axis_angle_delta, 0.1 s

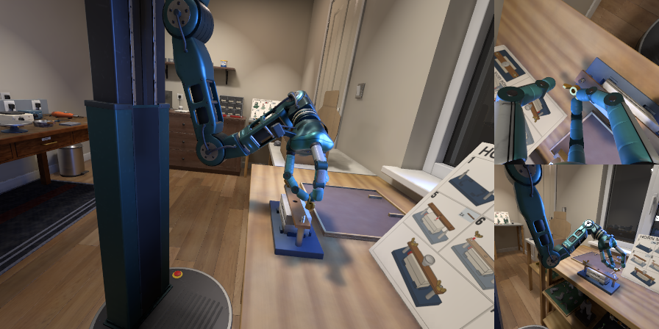R 458 -135 123, 19 -44 -88, -31 82 -48, 26, tips 0 -46 153, 8 4 149, -8 5 150. Base. Camera 463 -604 309, -28 92 -29, 94 32 9

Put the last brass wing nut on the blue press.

position: -1.0 -1.0 -0.2; rotation: -0.19 0.01 -0.98 1.1; gripper: 1.1; thumb: 0.0 0.0 0.0; index: -0.9 -0.5 -0.5; middle: 0.9 -0.6 -0.6
base: 0.0 0.0 0.0
